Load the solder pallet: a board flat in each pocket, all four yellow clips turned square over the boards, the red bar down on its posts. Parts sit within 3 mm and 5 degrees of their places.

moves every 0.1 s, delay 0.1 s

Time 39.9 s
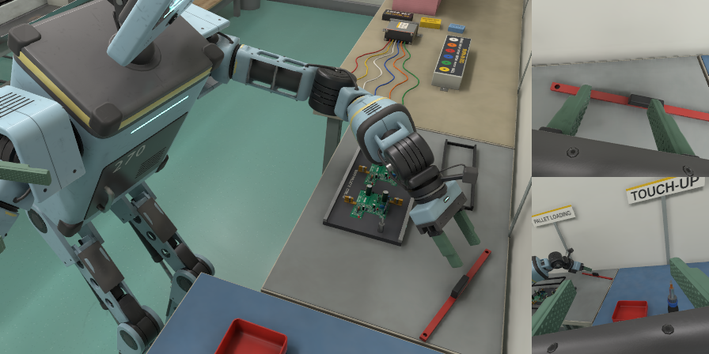C538 R425604368599507489489501401110e355674374 L592676419553571453434500425066e536643517

L495504492
hold
L500500500
hold
L499501498
L495504490
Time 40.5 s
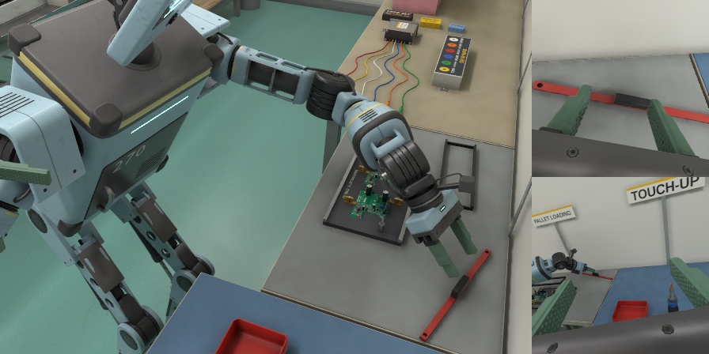C538 R425604368599507489489501401110e355674374 L590677415553571454434500425066e534644513

L492508484499500500500
L496515485
L503520491
L505518495
L504512497
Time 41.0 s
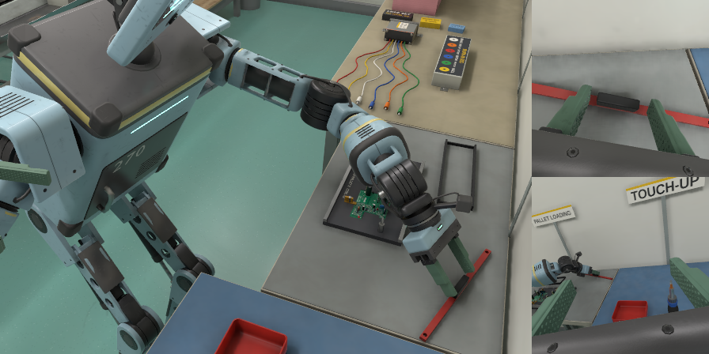C538 R425604368599507489489501401110e355674374 L589684409553570453434500425066e531646507

hold
L500502500
hold
hold
L500500500500500500460
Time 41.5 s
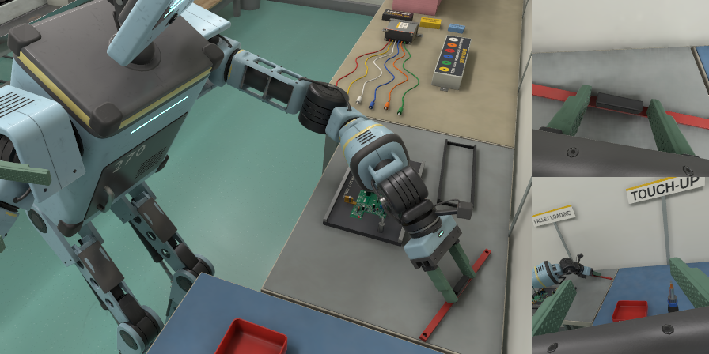C538 R425604368599507489489501401110e355674374 L590686409553570453434500425066e530647505

L500500500500500500460
L500500500500500500460
L500500500500500500460
L500498500500500500490
L500494500500500500490
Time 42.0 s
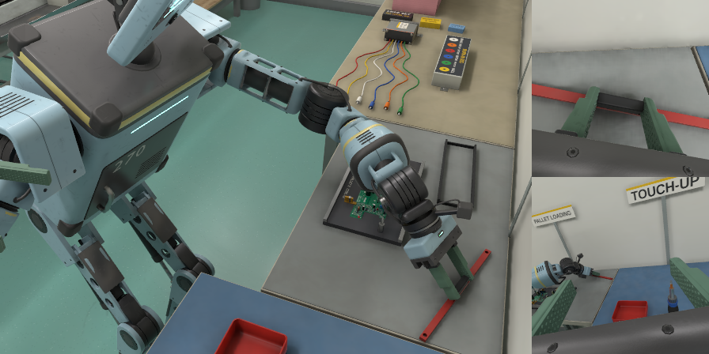C538 R425604368599507489489501401110e355674374 L590686409553570453434500425049e530647505

L499488504500499500490
L496485518500497500500
L492484535500495500500e518494539
L490485550500493500500
L487486558500492500500
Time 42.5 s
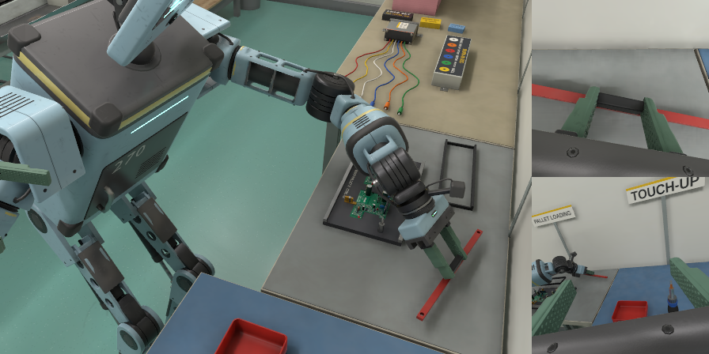C538 R425604368599507489489501401110e355674374 L587680419556570456438500421049e534645514

L486487561500491501500
L486487561500491501500
L486489562500491500500
L486490563500491500500
L486491562501492500500e496493552
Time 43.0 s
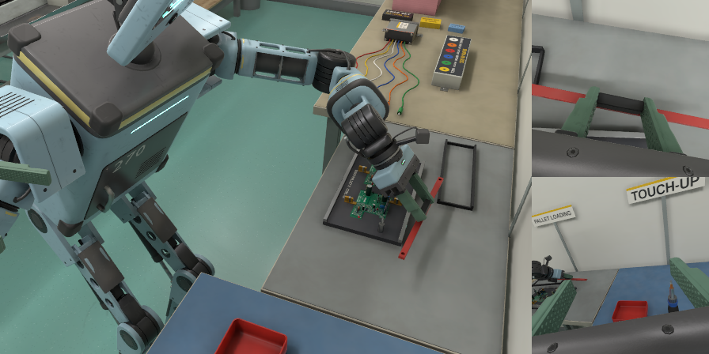C538 R425604368599507489489501401110e355674374 L579673452562570465452499412049e539644545

L486493560501492500500e493492551
L488497551500494500500e491495543
L491500538500496501500e491498533
L495501520e495498517
L498501506
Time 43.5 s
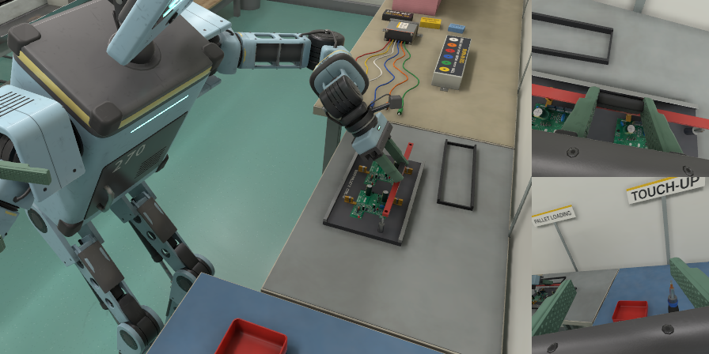C538 R425604368599507489489501401110e355674374 L573671478566570472461499408049e535642569

hold
hold
L500504500
L500509500
L500510500500499500500
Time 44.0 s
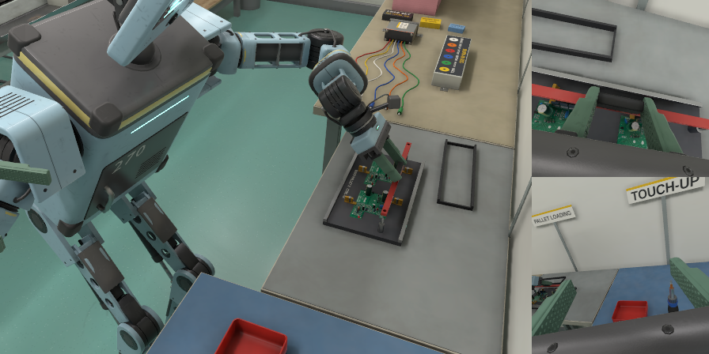C538 R425604368599507489489501401110e355674374 L572672479565570472462499408049e535642570

L500508500
L500508500
L499509500
L499510501
L500511501
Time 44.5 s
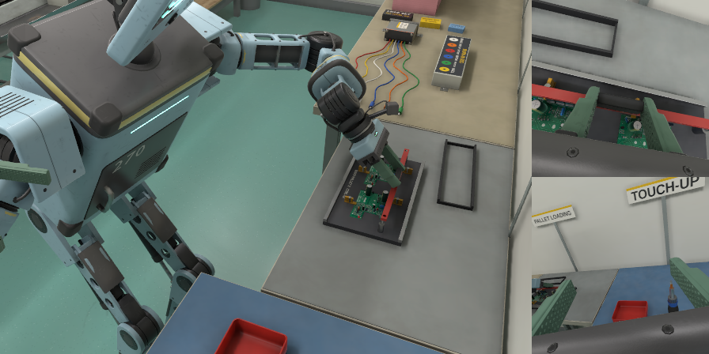C538 R425604368599507489489501401110e355674374 L572676478566569471463496407049e535644571

L500511501
L500510501
hold
hold
L500504501504501501500
L500499501503501501500
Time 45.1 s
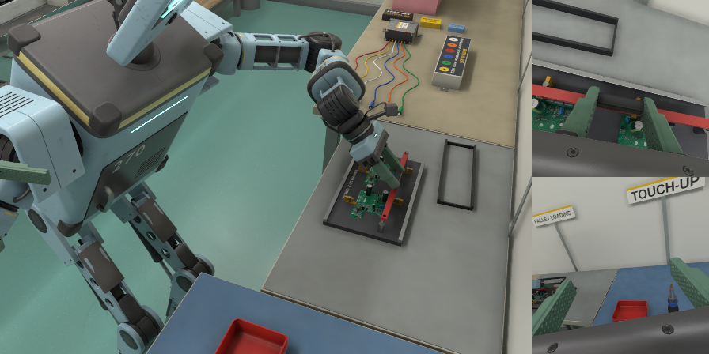C538 R425604368599507489489501401110e355674374 L572677479566569470463495407049e534645572

L500496501502501501500
L500495501500501500500
L500496500499500500500
L500498500
hold
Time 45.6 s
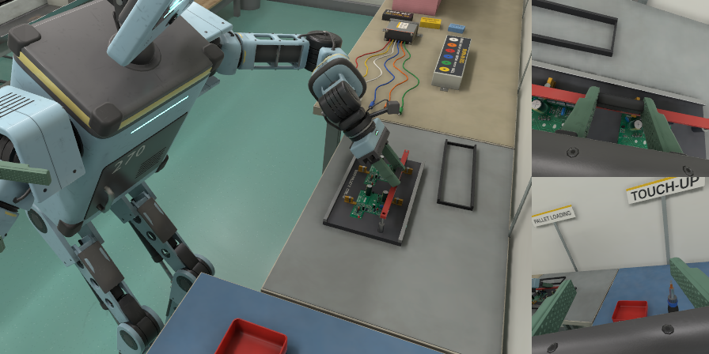C538 R425604368599507489489501401110e355674374 L572676479564570470462496408049e534644572

hold
L500500500
L499501500501500499500
L499502500
L500502499501500500500
L500502499501500500500
L500503500501500499500
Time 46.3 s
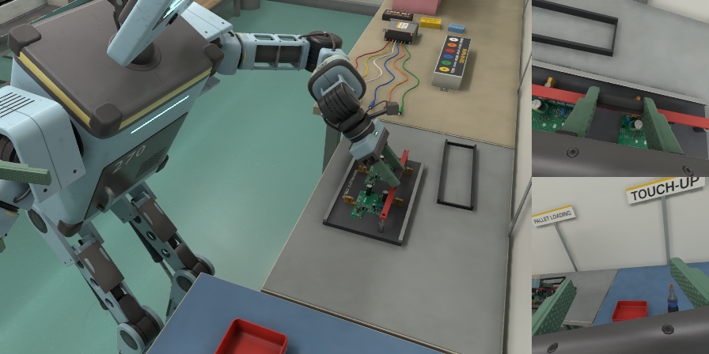C538 R425604368599507489489501401110e355674374 L572676479565570471462497408049e534644571

L499504500502500499500
L500505500502500499500
L500505499502500499500
L500505500
L500503500
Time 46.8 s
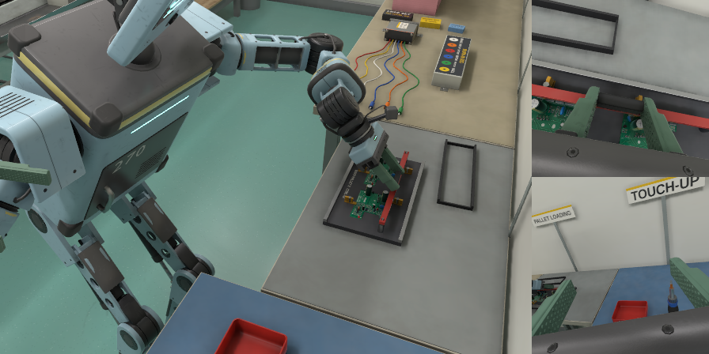C538 R425604368599507489489501401110e355674374 L572678478566570473462501408049e535645570

hold
L500501500
hold
hold
L500501500500500500522
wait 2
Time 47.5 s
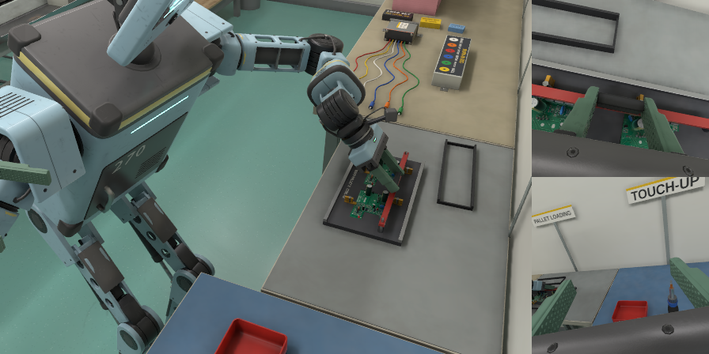C538 R425604368599507489489501401110e355674374 L572679479566570474462502408057e535645570

hold
L500495499
L500485500e502489499
L497473501
L491463503
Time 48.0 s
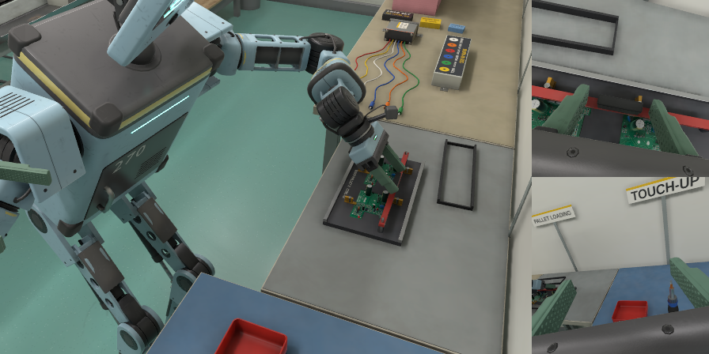C538 R425604368599507489489501401110e355674374 L572676478566570474462501408071e535644570

L485456506
L480450508
L480454509500500501500
L482467508
L488481505
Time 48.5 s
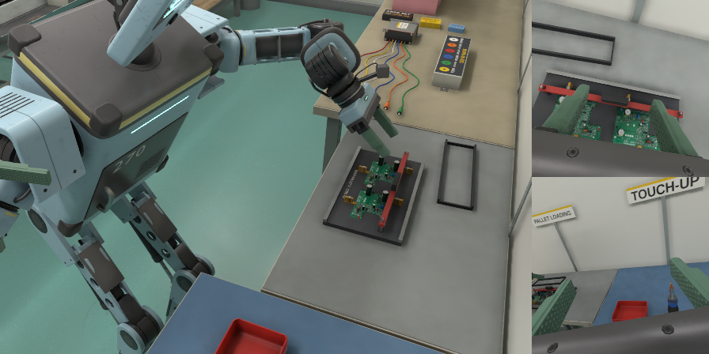C538 R425604368599507489489501401110e355674374 L564653482566570473462501408071e536634570

hold
hold
hold
L500500500
hold
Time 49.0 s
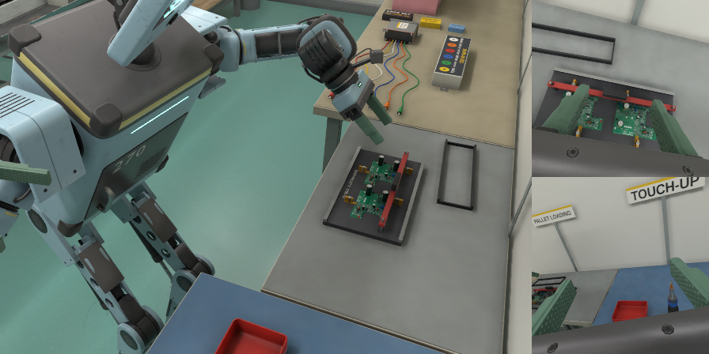C538 R425604368599507489489501401110e355674374 L561648483566570474462501408071e536632570

hold
hold
hold
hold
hold
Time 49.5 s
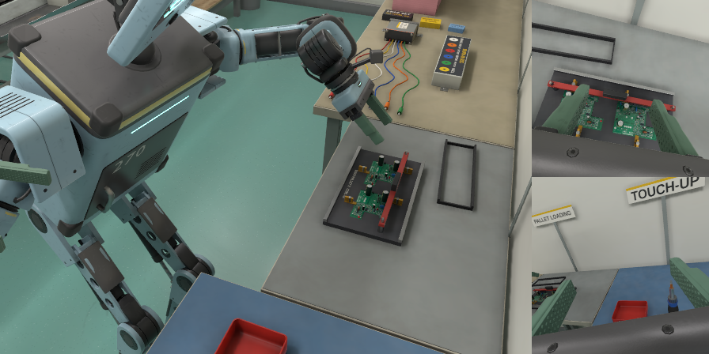C538 R425604368599507489489501401110e355674374 L561648483566570474462501408071e536632570

hold
hold
hold
hold
hold
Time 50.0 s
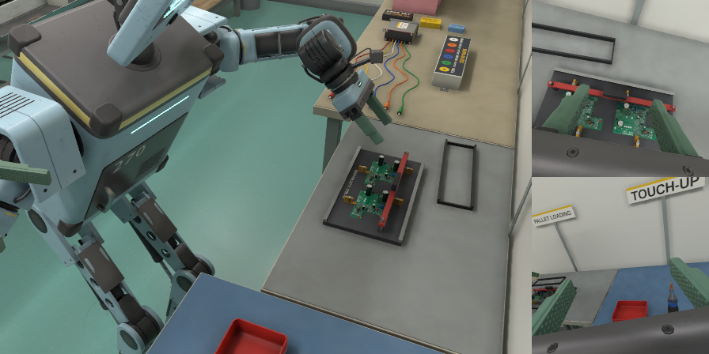C538 R425604368599507489489501401110e355674374 L561648483566570474462501408071e536632570

done
